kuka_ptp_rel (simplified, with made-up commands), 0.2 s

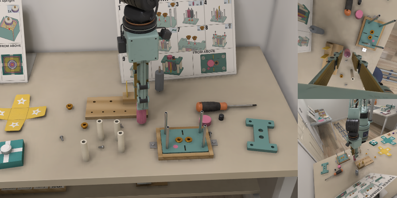R joints 42 38 98 0 44 41, 620 -527 108, -1 0 -100, -99 -13 1, 42. Torso joints 46. Base. Camera -322 -510 869, 77 -3 -63, -5 -100 0

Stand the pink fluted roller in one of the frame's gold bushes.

PTP_REL {A1 0.00, A2 0.90, A3 0.55, A4 0.00, A5 -1.46, A6 0.00}
